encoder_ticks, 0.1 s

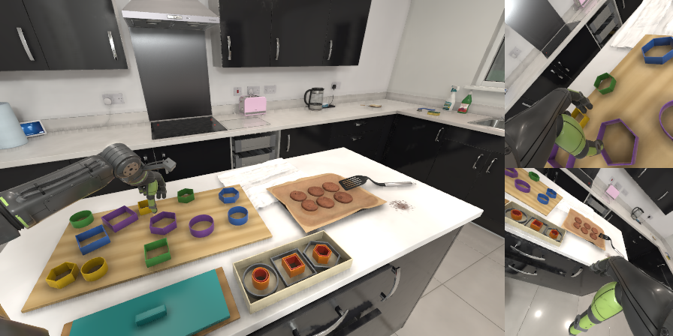R joints 84 55 -42 106 -88 96 -170, 449 -229 1198, 0 0 -100, 76 65 0, 96, tips 15 -12 123, 21 106 124, 4 106 125, -13 107 122, -28 104 102. L joints 109 95 -101 98 65 -69 44, 417 595 1033, 0 -1 -100, -79 -61 0, 59, tips 15 -10 124, 24 -84 125, 7 -84 125, -10 -40 66, -21 -39 59. Torso joints 441. Base. Camera 100 49 1440, 76 46 -46, 52 -86 0
3002,2671,1573,3254,1049,3139,113,96,15,-12,123,21,106,124,4,106,125,-13,107,122,-28,104,102,3283,3131,894,3162,2785,1260,2547,59,15,-10,124,24,-84,125,7,-84,125,-10,-40,66,-21,-39,59,441,0,0,2048

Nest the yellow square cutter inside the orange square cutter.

3002,2671,1573,3254,1049,3139,113,96,15,-12,123,21,106,124,4,106,125,-13,107,122,-28,104,102,3267,3105,899,3093,2752,1247,2615,60,15,-9,124,24,-84,125,6,-84,125,-10,-40,66,-21,-39,59,441,0,0,2048
